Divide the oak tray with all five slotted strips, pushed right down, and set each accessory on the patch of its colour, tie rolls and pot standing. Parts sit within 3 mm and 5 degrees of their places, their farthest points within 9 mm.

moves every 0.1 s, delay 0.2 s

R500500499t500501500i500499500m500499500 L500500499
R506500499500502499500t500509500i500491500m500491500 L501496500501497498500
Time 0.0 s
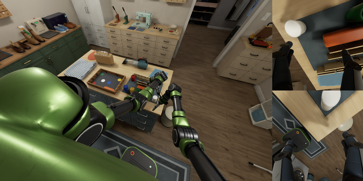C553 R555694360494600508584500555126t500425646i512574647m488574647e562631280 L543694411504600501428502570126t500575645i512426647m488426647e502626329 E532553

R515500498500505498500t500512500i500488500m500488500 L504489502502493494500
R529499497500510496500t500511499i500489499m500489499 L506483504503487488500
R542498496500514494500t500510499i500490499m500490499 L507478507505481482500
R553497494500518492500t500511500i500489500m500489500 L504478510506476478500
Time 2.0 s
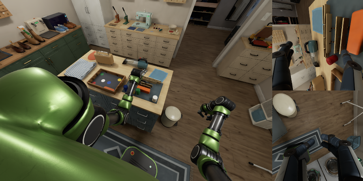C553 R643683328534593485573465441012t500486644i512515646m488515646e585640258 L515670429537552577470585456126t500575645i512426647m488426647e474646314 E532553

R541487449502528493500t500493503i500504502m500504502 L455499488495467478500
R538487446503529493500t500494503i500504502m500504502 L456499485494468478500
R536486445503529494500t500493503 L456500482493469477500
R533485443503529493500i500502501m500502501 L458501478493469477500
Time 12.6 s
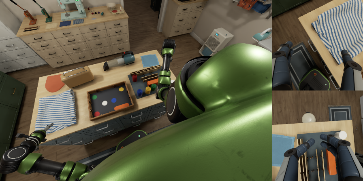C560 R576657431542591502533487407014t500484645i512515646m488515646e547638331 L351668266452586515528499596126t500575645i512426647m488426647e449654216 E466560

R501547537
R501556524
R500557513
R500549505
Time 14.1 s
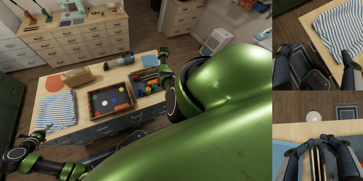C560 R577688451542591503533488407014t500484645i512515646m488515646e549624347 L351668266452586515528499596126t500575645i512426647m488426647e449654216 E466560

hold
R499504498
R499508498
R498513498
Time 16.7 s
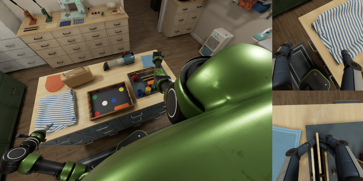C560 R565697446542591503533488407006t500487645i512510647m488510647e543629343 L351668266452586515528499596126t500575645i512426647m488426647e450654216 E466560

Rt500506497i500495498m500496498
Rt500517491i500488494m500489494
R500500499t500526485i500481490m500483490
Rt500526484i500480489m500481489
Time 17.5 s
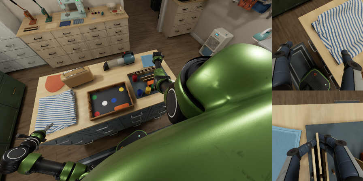C560 R565697446542591503533488407000t500491644i512507646m488507646e543629343 L351668266452586515528499596126t500575645i512426647m488426647e449654216 E466560

Ri500486493
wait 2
R500492498
R500484498
R500472499
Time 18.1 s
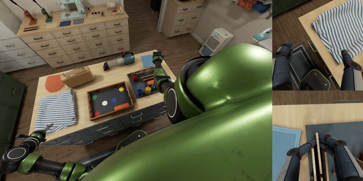C560 R565697446542591503533488407000t500491644i512507646m488507646e543629343 L351668266452586515528499596126t500575645i512426647m488426647e449654216 E466560

R499462498500499500500
R498451497501498501500
R494446495503497502500t500519490i500485493m500485492
R488453493508491507500t500521489i500483492m500483491
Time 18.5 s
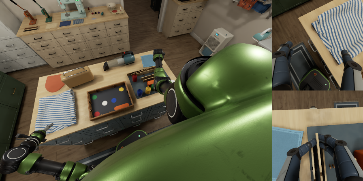C560 R565688446542591503534488407000t500491644i512507646m488507646e543630341 L351668266452586515528499596126t500575645i512426647m488426647e450654216 E466560

R479466490514485511500t500523487i500481491m500481490
R472481486519481515500t500524486i500480490m500480489
R466489483523481517500
R461494478525483519500
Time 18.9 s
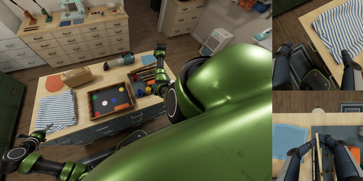C560 R561671445535592516543499410000t500491644i512507646m488507646e544635334 L351669266452586515528499596126t500575645i512426647m488426647e450654216 E466560

R456496474527487521500
R453496467527492523500
R453496461527497524500
R456498454526503523500
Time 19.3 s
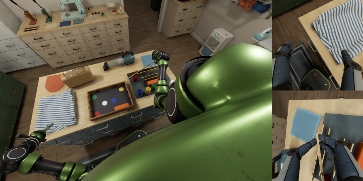C560 R546668439507587548558536426000t500491644i512507646m488507646e544647315 L351668266451586515528499596126t500575645i512426647m488426647e449654216 E466560

R461501449523510520500
R469505447519515514500
R476508448515518507500
R481509451512519501500m500479488
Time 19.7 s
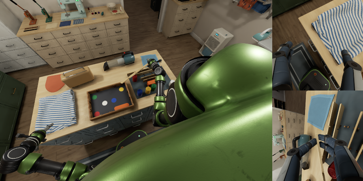C560 R530666424487567573542571443000t500491644i512507646m488507646e541653287 L351668266452586515528499596126t500575645i512426647m488426647e449654216 E466560

R482506454511519498500
R483501457511519497500
R485498459509520498500
R486496461504521500500
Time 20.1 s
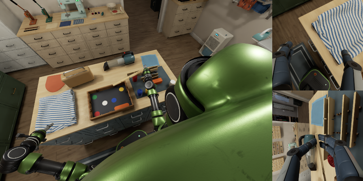C560 R522667407502552585526582449000t500492644i512507646m488508646e543653266 L351669266452586515528499596126t500575645i512426647m488426647e450654217 E466560

R485497462498522503500
R481500461488522504500
R475504459479520505500
R467506458471515504500
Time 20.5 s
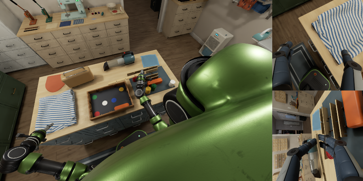C560 R517665393524546585514585450000t500492644i512507646m488508646e550652263 L351669266452586515528499596126t500575645i512426647m488426647e449654217 E466560

R460508457466509503500
R456506457463501501500
R456505457463495500500
R458503459464489499500t500523487m500478487
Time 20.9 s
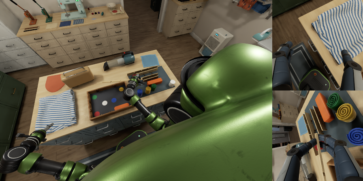C560 R507667378537570561498566425000t500492644i512507646m488508646e548653272 L351669266452586515528499596126t500575645i512426647m488426647e449654217 E466560

R461503460466485498500
R465506462468482498500
R469510465469480497500
R475519470473481496500
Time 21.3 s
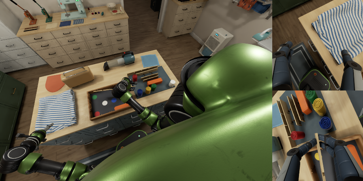C560 R492670362535589529508528404000t500491644i512507646m488507646e540654280 L351669266452586515528499596126t500575645i512426647m488426647e450654217 E466560

R481526476478484496500
R489528484487490498500
R495524492
R499516497498499501500
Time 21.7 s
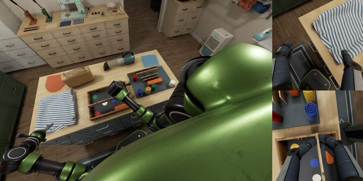C560 R482676350537593506531493405000t500491644i512507646m488507646e534654284 L351669266452586515528499596126t500575645i512426647m488426647e450654217 E466560

Rt500518491i500485492m500482490
Rt500515493i500487494m500484492
hold
hold
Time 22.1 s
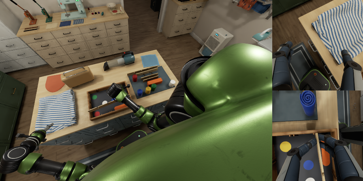C560 R481682348537593502535488407000t500491644i512507646m488507646e535654283 L351669266452586515528499596126t500575645i512426647m488426647e450654217 E466560

hold
hold
R501501500
hold
hold
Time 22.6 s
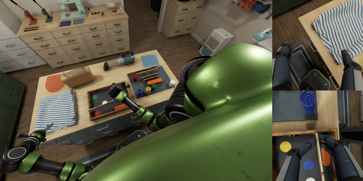C560 R481682348537593502535488407000t500491644i512507646m488507646e535654283 L351669266452586515528499596126t500575645i512426647m488426647e450654217 E466560

hold
R500501499500501500500
R500502499499502501500
R500503499499503501500
R500503500499504501500
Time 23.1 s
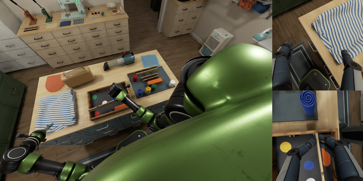C560 R481682348537593502534488407000t500491644i512507646m488507646e535654283 L351669266452586515528499596126t500575645i512426647m488426647e450654217 E466560

R501505500499504501500
R501507500499504501500
Rm500483491
R500504499500501500500
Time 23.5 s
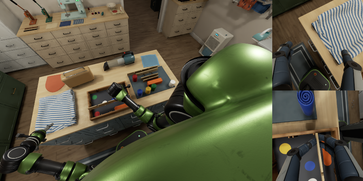C560 R481684348536593498530487405000t500491644i512507646m488507646e534654284 L351669266452586515528499596126t500575645i512426647m488426647e450654217 E466560

hold
hold
hold
hold
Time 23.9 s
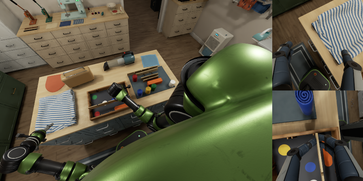C560 R481685348536593498528486405000t500491644i512507646m488507646e534654284 L351669266452586515528499596126t500575645i512426647m488426647e450654217 E466560

R500500500501501499500
hold
R499501499
R499501499500499499500
R500501498500498499500
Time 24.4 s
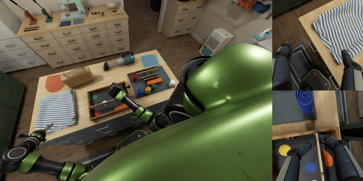C560 R481685348537593498527487405000t500491644i512507646m488507646e534653284 L351669266452586515528499596126t500575645i512426647m488426647e450654217 E466560

R500501499
R501502499
R500502499500500501500
R500502499500501501500
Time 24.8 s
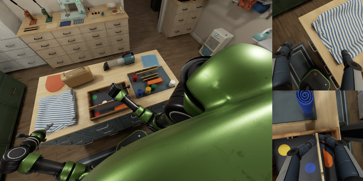C560 R481685348538592499529487405000t500491644i512507646m488507646e534653284 L351669266452586515528499596126t500575645i512426647m488426647e450654217 E466560

R499503499
R499504499
R499504499500500501500
R500504499
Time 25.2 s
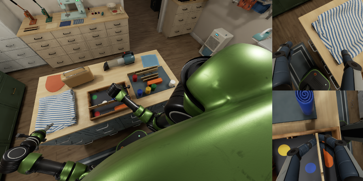C560 R481686348538593498528487405000t500491644i512507646m488507646e534653284 L351669266452586515528499596126t500575645i512426647m488426647e450654217 E466560

R501504499499500502500
hold
hold
hold
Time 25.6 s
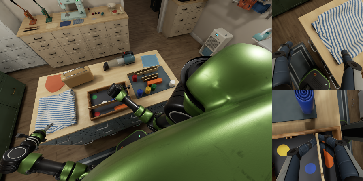C560 R481687348537593498528487405000t500491644i512507646m488507646e534654284 L351669266452586515528499596126t500575645i512426647m488426647e450654217 E466560

R500494498
R501488498500500499500
R501489499
Rt500515493m500482490
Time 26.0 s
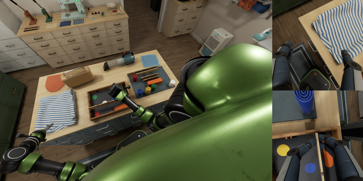C560 R481686348536593498528486405000t500491644i512507646m488507646e534654284 L351669266452586515528499596126t500575645i512426647m488426647e450654217 E466560

hold
R501500499
hold
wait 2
R501501499500500501500
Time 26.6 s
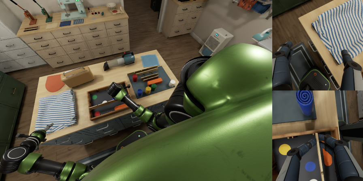C560 R481684348537593498528486405000t500491644i512507646m488507646e534653284 L351669266452586515528499596126t500575645i512426647m488426647e450654217 E466560

R501501500500500502500
R502502500500500503500
R502503500t500518492i500485493m500480489
R501504499500500502500t500516493i500486494m500481489
Rt500519491i500484493m500479488
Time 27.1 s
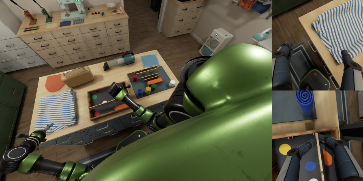C560 R482684348535593498529487405000t500491644i512507646m488507646e534654284 L351669266452586515528499596126t500575645i512426647m488426647e450654217 E466560

R500503499500500500500t500518491i500485493m500480488
Rt500515493i500487494m500482490
R500501498501499500500
R500501498
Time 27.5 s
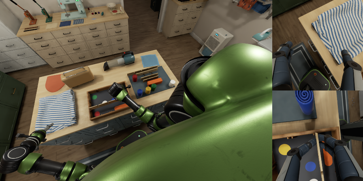C560 R481685348535594498529487405000t500491645i512507646m488507646e535654283 L351669266452586515528499596126t500575645i512426647m488426647e450654217 E466560

hold
R500502499
R500502499500501500500
R499503499499501501500
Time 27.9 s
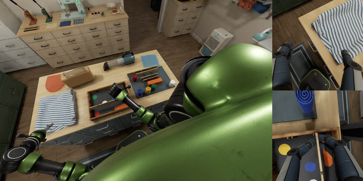C560 R481685348535594499530488405000t500491645i512507646m488507646e535654283 L351669266452586515528499596126t500575645i512426647m488426647e450654217 E466560

R498503499
R499504499t500517492i500486493m500481489
R499504499500500501500t500519490i500484492m500479487
R500504499t500515493i500487494m500482490
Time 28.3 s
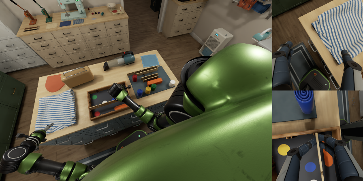C560 R481686348535594498529487405000t500491645i512507646m488507646e535654283 L351669266452586515528499596126t500575645i512426647m488426647e450654217 E466560

R501503499500500501500
R501502499
hold
hold
